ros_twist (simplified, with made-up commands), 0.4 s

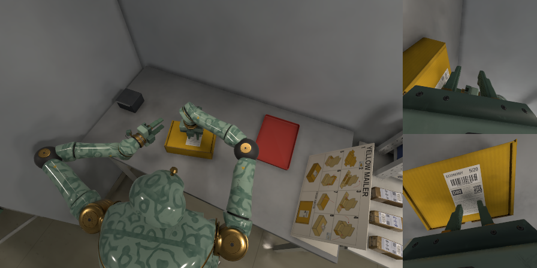R 588 -16 108, 1 -1 -100, -1 -100 1, 34. L 594 145 187, 86 -49 -17, 15 -9 99, 40. Base. Camera 77 -181 1029, 50 12 -86, 17 -98 -4

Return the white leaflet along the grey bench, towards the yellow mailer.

right_twist: {linear: {x: -0.029, y: 0.000, z: -0.056}, angular: {x: 0.00, y: 0.00, z: 0.00}}
right_gripper: {position: 0.034}
left_twist: {linear: {x: 0.001, y: 0.001, z: 0.001}, angular: {x: 0.00, y: 0.00, z: 0.00}}
left_gripper: {position: 0.040}
cmd_vel: {linear: {x: 0.000, y: 0.000}, angular: {z: 0.000}}
